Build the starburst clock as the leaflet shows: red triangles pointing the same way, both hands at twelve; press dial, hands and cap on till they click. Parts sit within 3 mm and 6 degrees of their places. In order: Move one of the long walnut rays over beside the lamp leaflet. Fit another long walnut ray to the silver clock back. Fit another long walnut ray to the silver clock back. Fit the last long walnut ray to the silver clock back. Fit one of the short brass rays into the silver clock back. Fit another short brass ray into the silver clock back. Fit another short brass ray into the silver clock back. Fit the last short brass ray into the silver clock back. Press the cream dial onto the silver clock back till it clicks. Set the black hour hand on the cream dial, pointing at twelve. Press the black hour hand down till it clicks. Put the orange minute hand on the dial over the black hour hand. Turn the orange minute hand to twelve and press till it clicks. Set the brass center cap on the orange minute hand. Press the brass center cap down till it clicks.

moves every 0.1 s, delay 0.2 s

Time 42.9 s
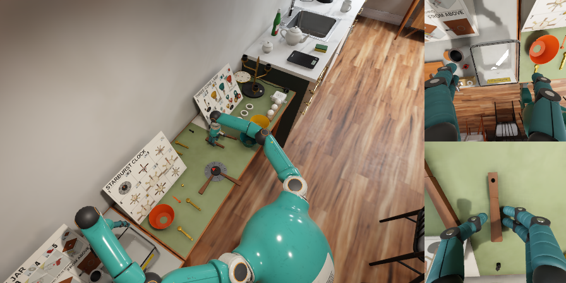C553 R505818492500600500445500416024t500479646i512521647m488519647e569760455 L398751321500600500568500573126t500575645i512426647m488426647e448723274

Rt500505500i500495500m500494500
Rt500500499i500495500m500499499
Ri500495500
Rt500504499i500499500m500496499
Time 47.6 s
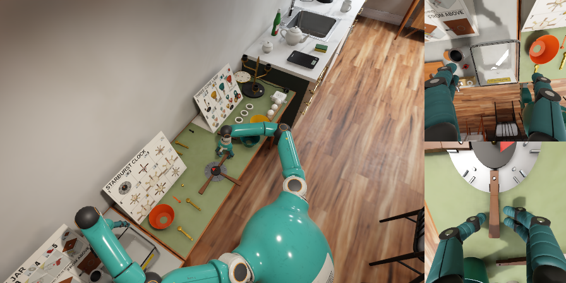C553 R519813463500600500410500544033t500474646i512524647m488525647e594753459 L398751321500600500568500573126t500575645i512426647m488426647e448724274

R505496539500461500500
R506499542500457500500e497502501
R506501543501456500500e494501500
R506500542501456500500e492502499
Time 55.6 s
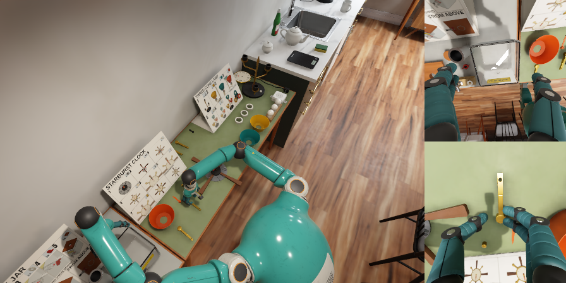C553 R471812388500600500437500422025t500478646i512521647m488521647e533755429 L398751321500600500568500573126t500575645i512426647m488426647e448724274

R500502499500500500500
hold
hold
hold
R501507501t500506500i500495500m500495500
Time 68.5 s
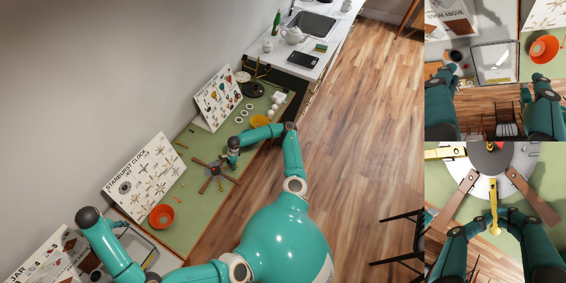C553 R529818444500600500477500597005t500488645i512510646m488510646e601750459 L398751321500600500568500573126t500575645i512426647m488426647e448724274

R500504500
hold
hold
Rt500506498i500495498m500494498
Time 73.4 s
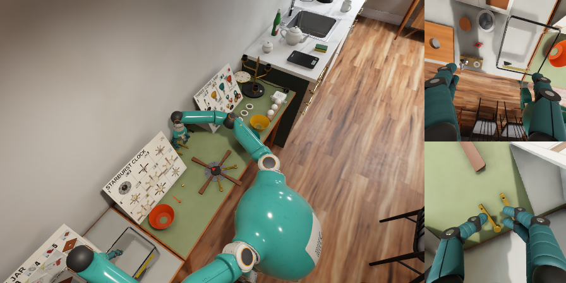C553 R447805477501600499423500436026t500478645i512521646m488521646e518754473 L402751290500600500540500592126t500575645i512426647m488426647e464724263

R488514499501488501500
R495506500
R498502500
hold
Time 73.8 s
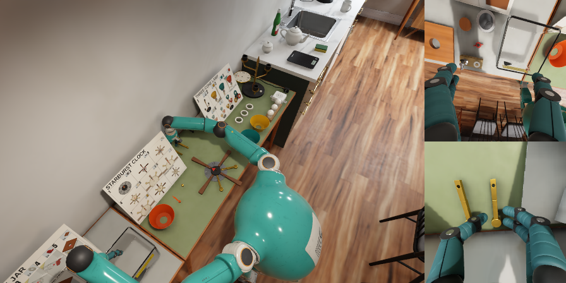C553 R438813477501600500446500416026t500478645i512521646m488521646e511758467 L402751290500600500540500592126t500575645i512426647m488426647e464724263

hold
hold
hold
R501507500t500504500i500496500m500495500e503500502
R502513501e503502503
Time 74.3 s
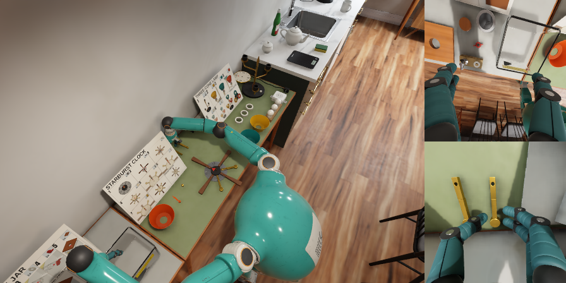C553 R438813477500600500446500416026t500478645i512521646m488521646e511758467 L402751290500600500540500592126t500575645i512426647m488426647e464724263

R501513501t500504500
R500510500t500504500i500496500m500495500
R500506499t500504500i500496500m500495500
Rt500504500i500496500m500495500
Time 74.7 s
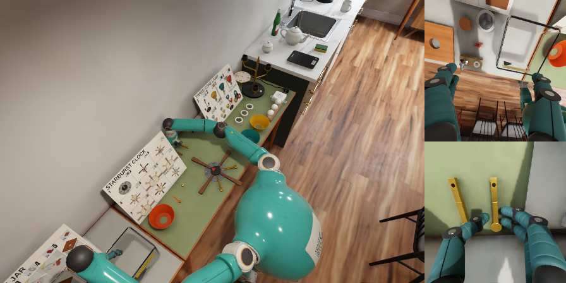C553 R438818477500600500446500416018t500482645i512517646m488516646e512760467 L402751290500600500540500592126t500575645i512426647m488426647e464724263

Rt500504500i500496500m500495500
Rt500504500i500496500m500495500
Rt500502500i500496500m500499500
Rt500499500i500496500
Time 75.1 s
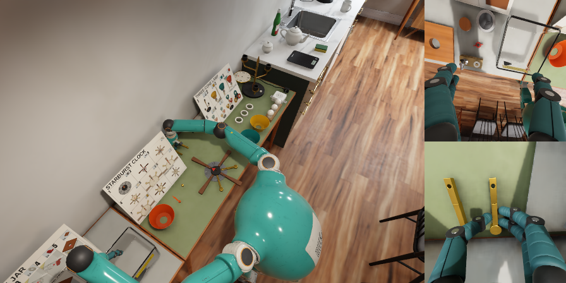C553 R438819477500600500446500416009t500486645i512513646m488511647e512760467 L402751290500600500540500592126t500575645i512426647m488426647e464724263

R500499500t500503499i500499500m500496499
R502493500t500508497i500496498m500493497
R507486498500498500500t500512495i500494497m500491496
R520482493500492500500i500493497
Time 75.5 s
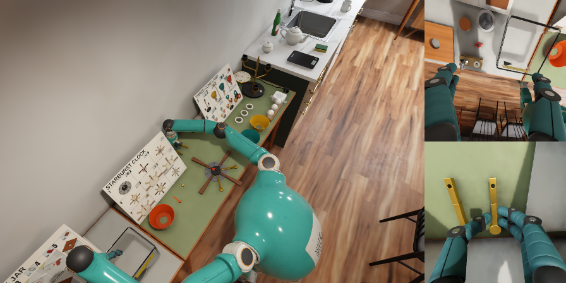C553 R439819477500600500446500416007t500486646i512511647m488510647e513760468 L402751290500600500540500592126t500575645i512426647m488426647e464724263

R534483488500487500500t500511495i500493497m500492497
R545489482500483500500
R551496476499480500500e545491528 Le500501500
R551499468499478500500
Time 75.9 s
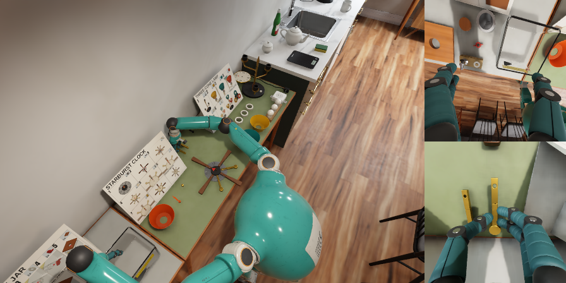C553 R449811473500600501458500409005t500488645i512511646m488510646e526756479 L402751290500600500540500592126t500575645i512426647m488426647e464724263

R549500458499476499500
R542500449500475499500
R534500443500475499500
R526503445499478499500e495499497
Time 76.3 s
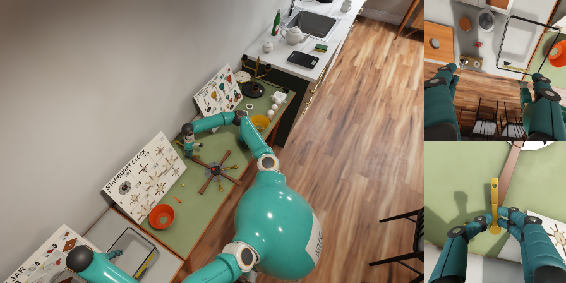C553 R471811457499600501492500400005t500488645i512511646m488510647e541753486 L402751290500600500540500592126t500575645i512426647m488426647e464724263

R518507456499483499500e489500495
R510509470499489499500
R504509486
R501507495
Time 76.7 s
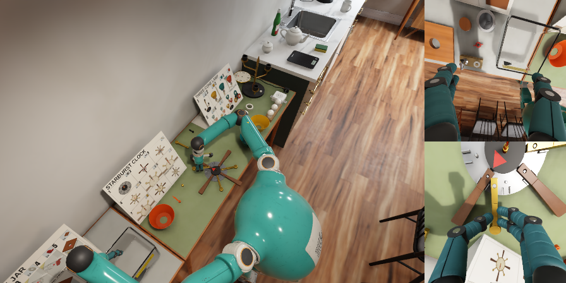C553 R481813436500600501521501402005t500488645i512511646m488510647e537753484 L402751290500600500540500592126t500575645i512426647m488426647e464724263

hold
R500501500
R500500501500499500500
R500500501
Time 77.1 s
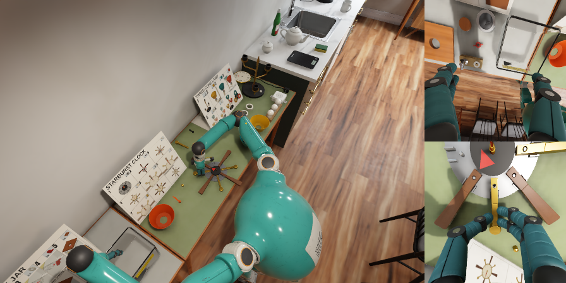C553 R482815434500600500523500403005t500488645i512511646m488510647e537754484 L402751290500600500540500592126t500575645i512426647m488426647e464724263

hold
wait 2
R500501499500499500500
R500502498500497500500
R500503499
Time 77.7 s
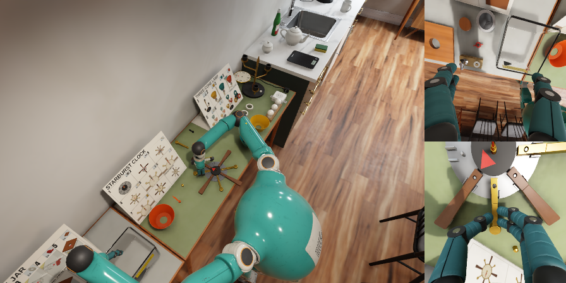C553 R482815434500600500524500403005t500488645i512511646m488510647e537754484 L402751290500600500540500592126t500575645i512426647m488426647e464724263

R500505500500499500500
R500506500
R500506499
R500505499
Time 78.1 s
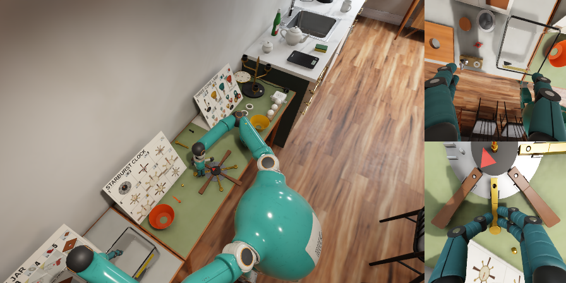C553 R482817434500600500527500404005t500488645i512511646m488510647e536756484 L402751290500600500540500592126t500575645i512426647m488426647e464724263

R500503500
hold
hold
R500501500
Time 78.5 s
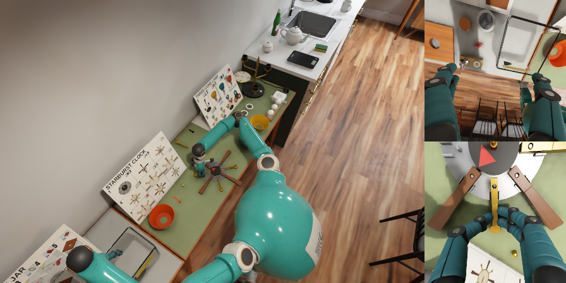C553 R482819433500600500527500404005t500488645i512511646m488510647e536756484 L402751290500600500540500592126t500575645i512426647m488426647e464724263

hold
R500500500
hold
Rt500505498i500496498m500495498
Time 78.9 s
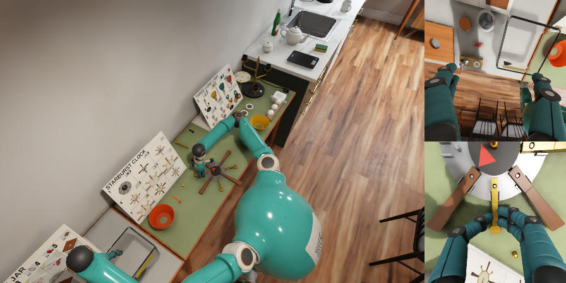C553 R482819433500600500527500404005t500488645i512511646m488510647e536756484 L402751290500600500540500592126t500575645i512426647m488426647e464724263

R500499500t500501500i500499500m500499500
Rt500498500i500502500m500502500
R500499500t500497500i500503500m500503500
R500496500t500496500i500504500m500504500
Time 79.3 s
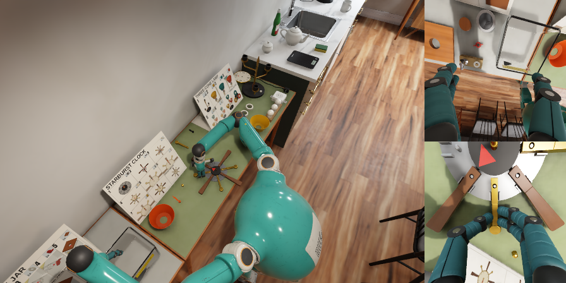C553 R482819433500600500527500404007t500487645i512512646m488511647e536756484 L402751290500600500540500592126t500575645i512426647m488426647e464724263

R500490500t500492500i500508500m500509500
R499485503500501500500t500494500
R496483507500502500500
R489479517500507500500t500498500
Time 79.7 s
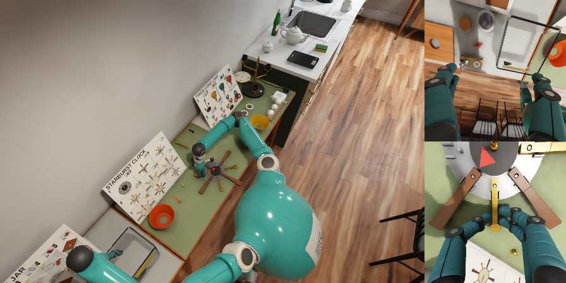C553 R482816434500600500527500404019t500481645i512517646m488517647e537755484 L402751290500600500540500592126t500575645i512426647m488426647e464724263

R480473531500513500500
R474476543500518500500e502489499
R470488548500520500500e498494498
R468497550500521500500
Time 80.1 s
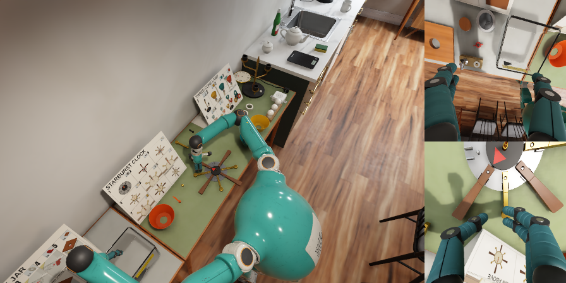C553 R475806444500600500512500401025t500478645i512521646m488521647e538750484 L402751290500600500540500592126t500575645i512426647m488426647e464724263

R468500552500521500500
R469501552501521500500
R468503552501521500500
R470510548501520500500
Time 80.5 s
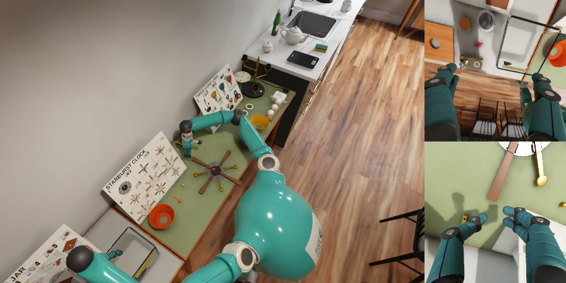C553 R462804467500600499480499402026t500478645i512521646m488521647e533752482 L402751290500600500540500592126t500575645i512426647m488426647e464725263

R473520542501518501500
R480523531502513501500
R489518518501507500500e486506490
R495511508501503500500
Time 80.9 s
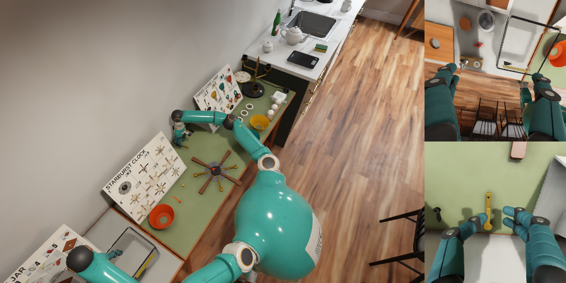C553 R450809486500600499453499412026t500478645i512521646m488521647e522756476 L402751290500600500540500592126t500575645i512426647m488426647e464725263

hold
R499502500
hold
hold
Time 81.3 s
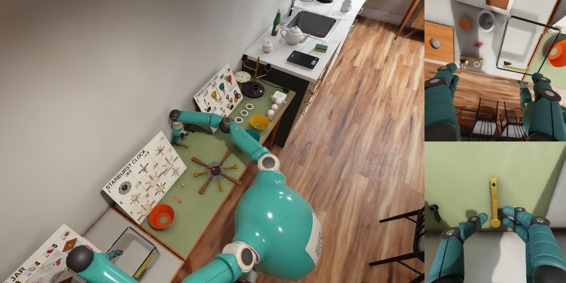C553 R448813490501600500449500414026t500478645i512521646m488521647e520757474 L402751290500600500540500592126t500575645i512426647m488426647e464724263

hold
R500507501500501500500t500505500i500495500m500494500
R500514501500502500500
R500515500t500505500
R500511500t500505500i500495500m500494499
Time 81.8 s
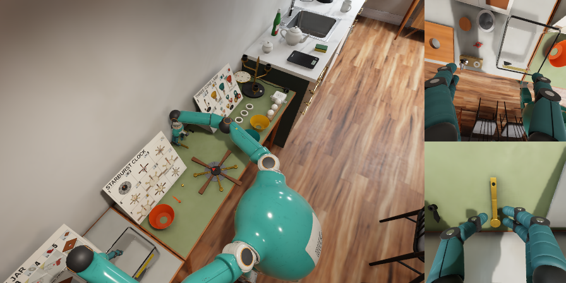C553 R447815490501600500449500414021t500480645i512519646m488518647e520759474 L402751290500600500540500592126t500575645i512426647m488426647e464724263

R500506500t500505500i500495500m500494499
Rt500505500m500494500
Rt500505500i500495500m500495500
Rt500499500i500495500m500501500
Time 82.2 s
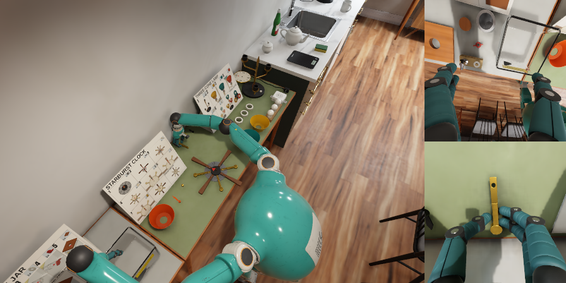C553 R447819490500600500448500415009t500486645i512513646m488512646e520760474 L402751290500600500540500592126t500575645i512426647m488426647e464724263

Rt500501499i500500499m500498499
Rt500506497i500497498m500495498
R501499500t500511496i500496498m500492498
R502492499t500512495i500493497m500491496
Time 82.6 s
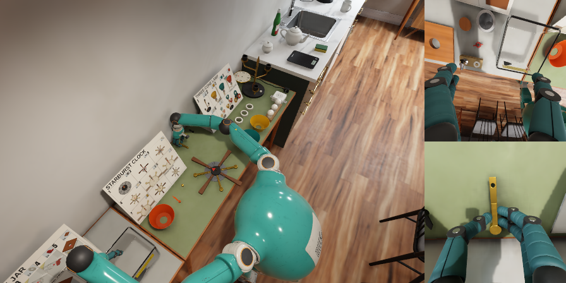C553 R447819490500600500448500415008t500486646i512511647m488511647e520760474 L402751290500600500540500592126t500575645i512426647m488426647e464724263

R505485497500502500500i500492497
R518481491500508500500t500510496m500491496
R532483484500514500500
R543490479500518500500e546487525
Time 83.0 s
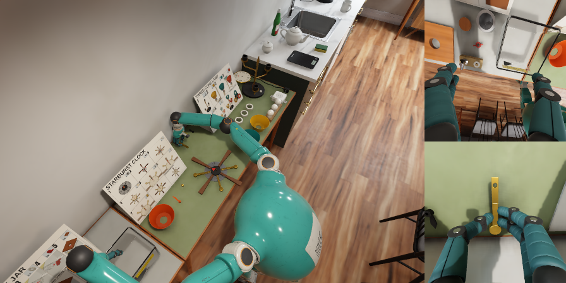C553 R449815489500600500446500416005t500488645i512511646m488510646e525757478 L402751290500600500540500592126t500575645i512426647m488426647e464724263

R549496475499521500500e549488522
R553499473499523500500e549489518
R556500471499524499500
R557501471499524499500
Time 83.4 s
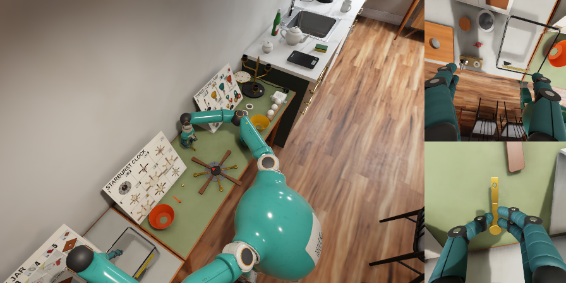C553 R469811479499600501424500435005t500488645i512511646m488510646e546752487 L402751290500600500540500592126t500575645i512426647m488426647e464724263

R555501472499524499500
R545504477498520499500
R533508483498515499500
R520510490499509499500
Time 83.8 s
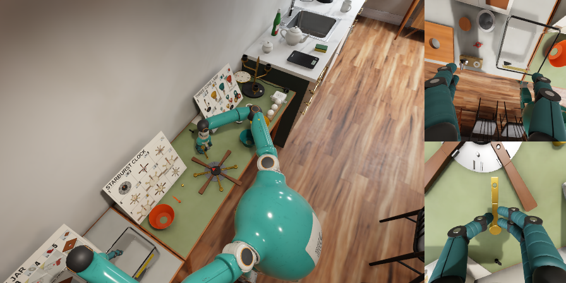C553 R493811467499600501406500465005t500488645i512511646m488510646e565748490 L402751290500600500540500592126t500575645i512426647m488426647e464724263

R508509496
R502506499
hold
hold
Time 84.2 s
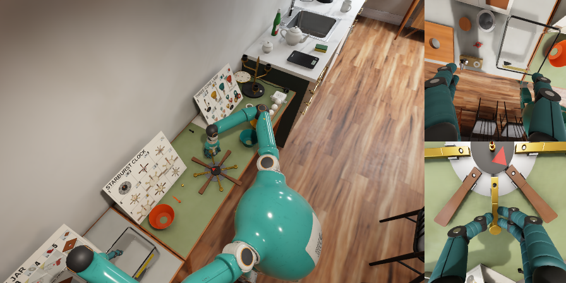C553 R500815463500600500403500476005t500488645i512511646m488510646e568748491 L402751290500600500540500592126t500575645i512426647m488426647e464724263

R500500500
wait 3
R500501499500499500500
R499502499500497500500
R499504499
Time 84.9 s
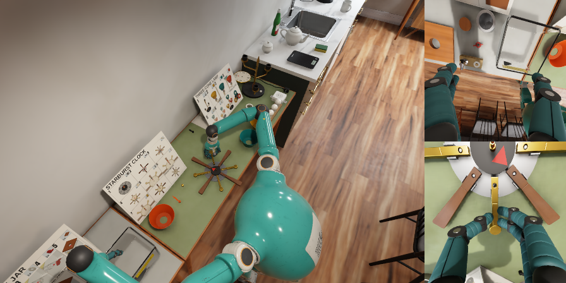C553 R500815463500600500403500476005t500488645i512511646m488510646e568748491 L402751290500600500540500592126t500575645i512426647m488426647e464724263

R500506500
R500507500
R500506500
R500505500
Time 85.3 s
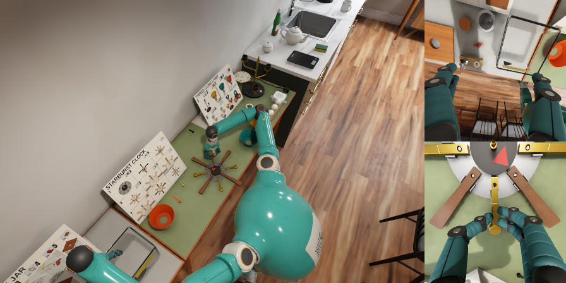C553 R500817463500600500404500473005t500488645i512511646m488510646e568749491 L402751290500600500540500592126t500575645i512426647m488426647e464724263

R500504500
hold
R500501500
hold
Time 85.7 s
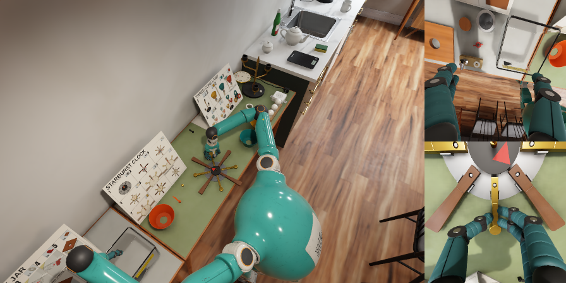C553 R500819463500600500404500473005t500488645i512511646m488510646e568750491 L402751290500600500540500592126t500575645i512426647m488426647e464724263

hold
Rt500505498i500496498m500496498
R500500500t500501500i500500501m500499500
Rt500499500i500502500m500502500
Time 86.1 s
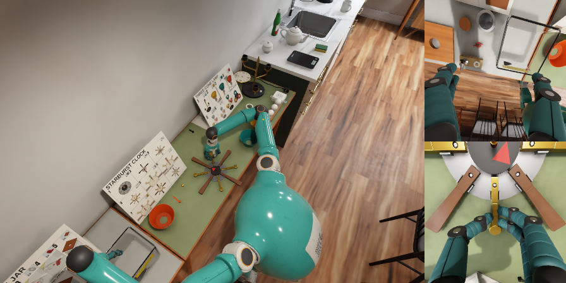C553 R500819463500600500404500473005t500488645i512511646m488510646e568750491 L402751290500600500540500592126t500575645i512426647m488426647e464724263

R500498500t500497500i500503500m500503500
R500493500t500496500i500504500m500504500
R500487500t500492500i500508500m500508500
R501480499t500492500m500509500
R503473499500498500500i500506500
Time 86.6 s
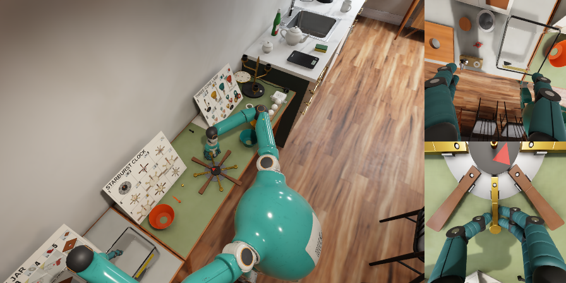C553 R500817462500600500404500473013t500484646i512515647m488514647e568749491 L402751290500600500540500592126t500575645i512426647m488426647e464724263

R508462499500490500500
R514453498500482500500
R519450496500476500500
R524453495500473500500
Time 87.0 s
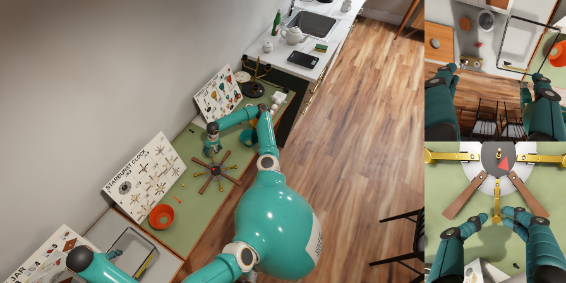C553 R502803462500600500407500463027t500477646i512522647m488522647e572744490 L402751290500600500540500592126t500575645i512426647m488426647e464724263

R526458495500472500500
R524465495500474499500
R516477496500481499500
R509488499500488500500
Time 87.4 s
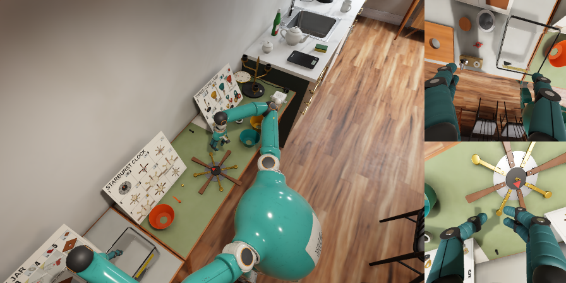C553 R513783460499600500429500429028t500477646i512522647m488522647e581740488 L402751290500600500540500592126t500575645i512426647m488426647e464724263

R503496500
R501499500500499499500
hold
hold
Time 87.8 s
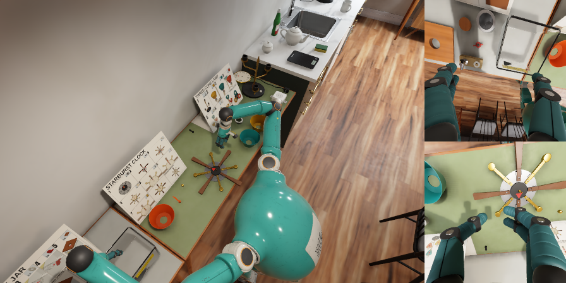C553 R516778459500600500441500419028t500477646i512522647m488522647e582739487 L402751290500600500540500592126t500575645i512426647m488426647e464724263

hold
hold
B500498500
B499496499
B499494499
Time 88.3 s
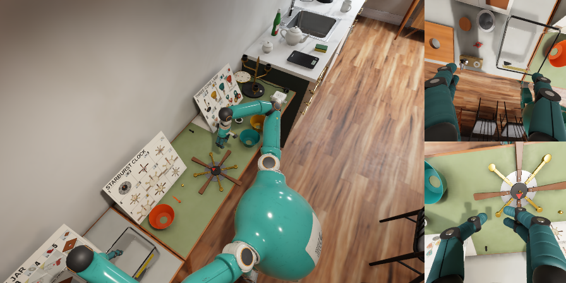C553 R516778459500600500441500419028t500477646i512522647m488522647e582739488 L402751290500600500540500592126t500575645i512426647m488426647e464724263

B499492499
B499490500
B499489500
B499487499
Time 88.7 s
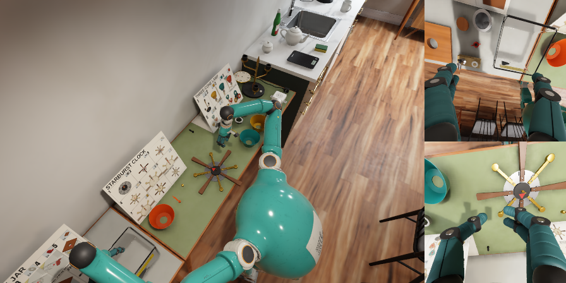C553 R518778462500600500441500420028t500477646i512522647m488522647e584739491 L404751294500600500540500592126t500575645i512426647m488426647e466724266

B499485498
B499484499
B499483499
B498481499
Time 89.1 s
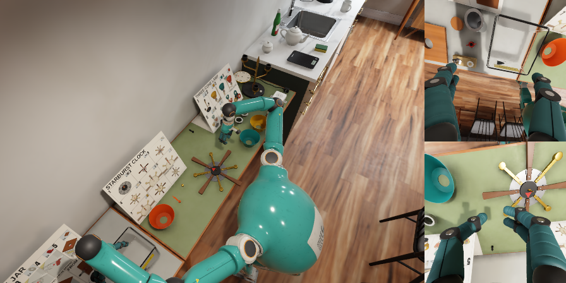C553 R522778468500600500440500420028t500477646i512522647m488522647e588739496 L406751300500600500540500592126t500575645i512426647m488426647e469724272

B498479498
B498478498
B498477498
B498475499
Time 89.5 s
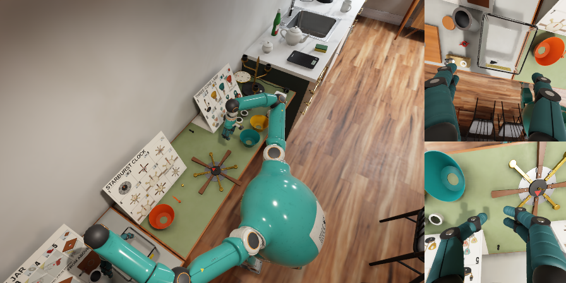C553 R527778476500600500440500420028t500477646i512522647m488522647e593739504 L411751309500600500541500591126t500575645i512426647m488426647e472724280

B498474498
B497472498
B497471498
B497470498
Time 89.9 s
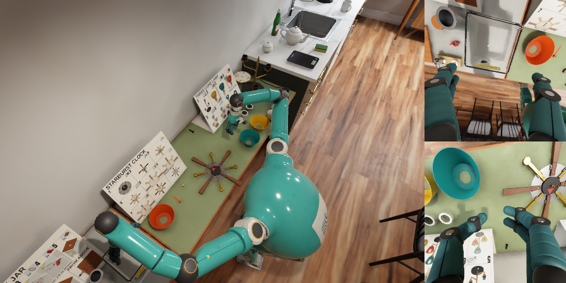C553 R533778487500600500440500420028t500477646i512522647m488522647e600739514 L416751320500600500541500591126t500575645i512426647m488426647e478724291

B497469498
B497468498
B497466497
B497465497
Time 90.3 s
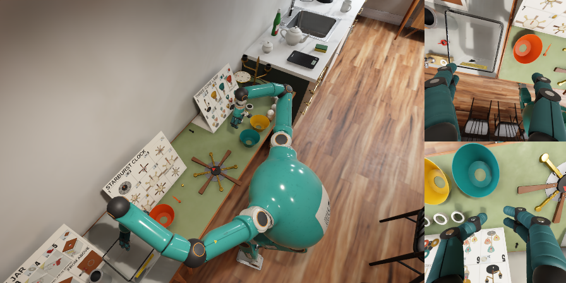C553 R541778499500600500439500421028t500477646i512522647m488522647e607739526 L423751332500600500542500591126t500575645i512426647m488426647e484724304

B497465497
B497464498
B497463498
B497463497
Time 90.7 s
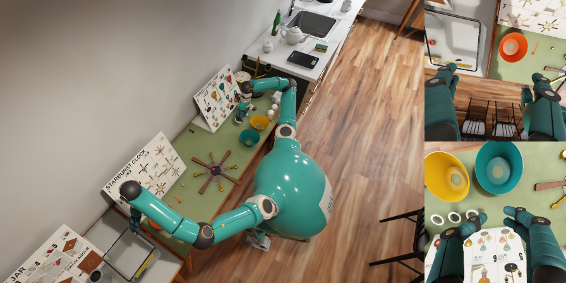C553 R550778513500600500438500421028t500477646i512522647m488522647e616739539 L430751348500600500543500590126t500575645i512426647m488426647e491724318

B497462497
B497462497
B496461497
B496461497
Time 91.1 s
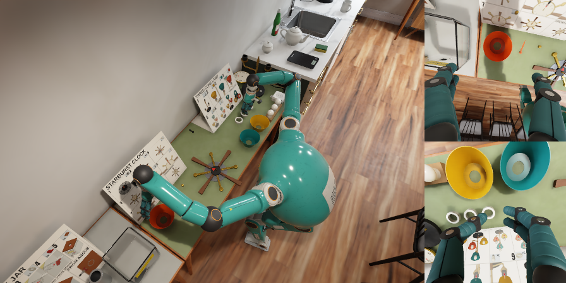C553 R559778528500600500438500422028t500477646i512522647m488522647e626739554 L438751364500600500543500590126t500575645i512426647m488426647e499724334

B496461497
B497460497
B497460497
B496460497
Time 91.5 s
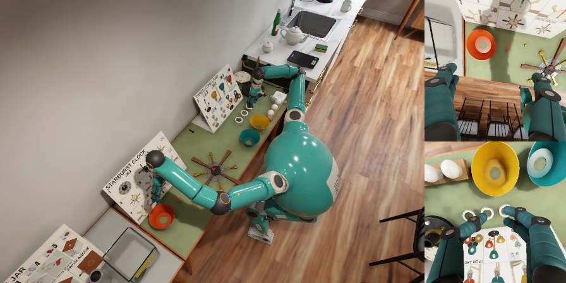C553 R570778544500600500437500422028t500477646i512522647m488522647e637739569 L447751380500600500544500590126t500575645i512426647m488426647e508724350

B496460497
B496460497
B497460497
B497460497
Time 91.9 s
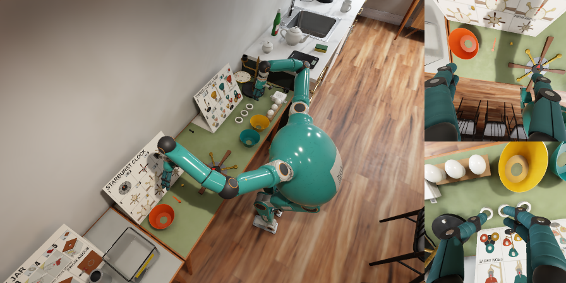C553 R580778559500600500436500423028t500477646i512522647m488522647e648739584 L456751397500600500545500589126t500575645i512426647m488426647e517724366

B497461497
B496461498
B496461498
B497462497
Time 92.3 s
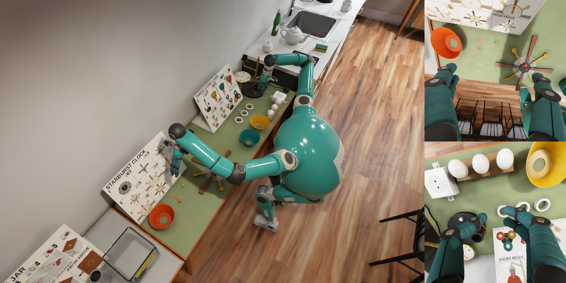C553 R590778575500600500436500424028t500477646i512522647m488522647e658739598 L465751414500600500546500589126t500575645i512426647m488426647e525724382

B497463497
B497463497
B497464497
B496464497
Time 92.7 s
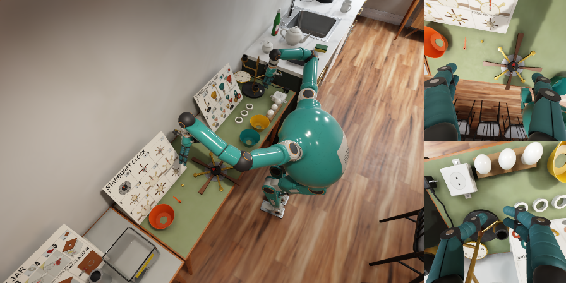C553 R601778589500600500435500424028t500477646i512522647m488522647e668739612 L474751429500600500547500588126t500575645i512426647m488426647e534724397

B496465498
B497467498
B498467498
B498468498
